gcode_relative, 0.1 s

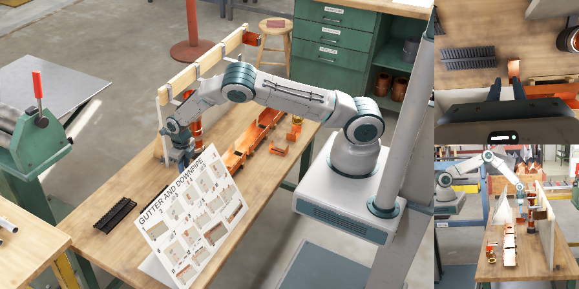R 640 144 110, 0 0 -100, 1 -100 0, 24. Base. Camera -133 1072 1211, 43 -64 -64, -85 -53 -4

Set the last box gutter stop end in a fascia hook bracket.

G91 G1 X-3.7 Y-2.3 Z-5.5
